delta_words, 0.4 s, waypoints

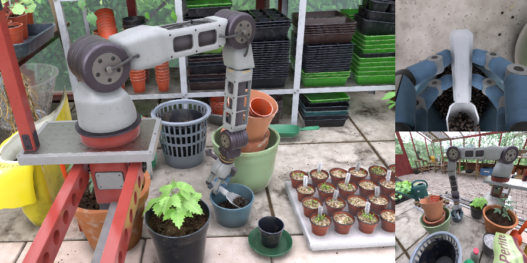R 32 885 1232, -25 94 22, 62 -2 78, 19, tips 19 -17 146, 18 19 146, -18 18 146, -18 -17 146. Base. Camera 1200, -2 46 89, 100 5 0

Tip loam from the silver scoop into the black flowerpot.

R left 3 up 36 near 4 tipnear 4 tipright 5 close 15t500527486i500461478m500463479r500536479 B500500500
